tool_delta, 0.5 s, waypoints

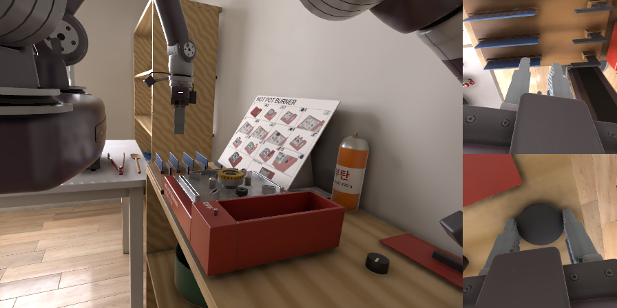R 340 243 261, 6 100 2, 25 0 -97, 56. L -148 113 798, 0 100 0, 15 0 -99, 26. Base. Camera 262, 2 22 98, 100 -7 0

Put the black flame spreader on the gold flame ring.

R500499480500500500490 L500500500 B500500500
